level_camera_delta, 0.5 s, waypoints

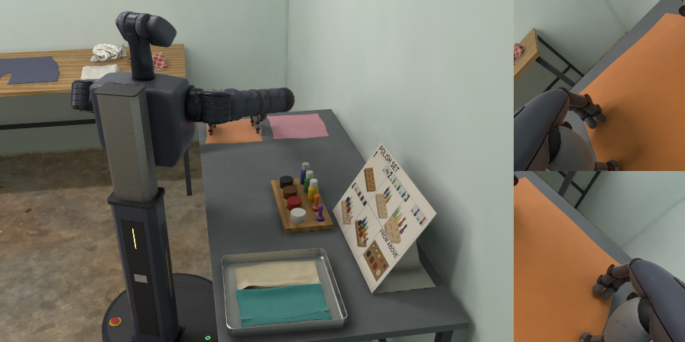R -16 1053 2207, -1 100 7, -19 -7 98, 51, tips 15 13 124, 24 79 125, 6 79 125, -10 41 66, -21 40 60. L -218 1052 2191, 0 100 8, -5 8 -100, 49, tips 15 -15 125, 24 -79 126, 6 -79 125, -10 -40 66, -21 -39 59. Base. Camera 1070, -1 50 86, 100 1 0

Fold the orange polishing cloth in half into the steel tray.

R500506504500500500481t501505500i500494500m500495501r500500500l500500499 L499503506500500500480t500495500i500507500m500506500r500500500l500500499 B500500500
